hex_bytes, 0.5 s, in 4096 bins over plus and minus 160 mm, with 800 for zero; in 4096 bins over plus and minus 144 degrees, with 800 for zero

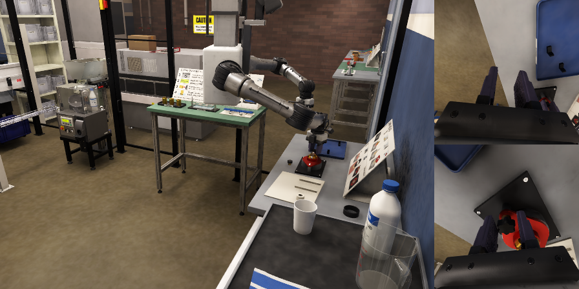R 527 674 1543, 0 100 0, 64 0 -77, 34. L 529 567 1842, 0 100 -1, 69 -1 -72, 30. Camera 746, 0 39 92, 100 -1 0

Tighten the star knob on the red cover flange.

80080080080280046EA2C800800800800800800AE1
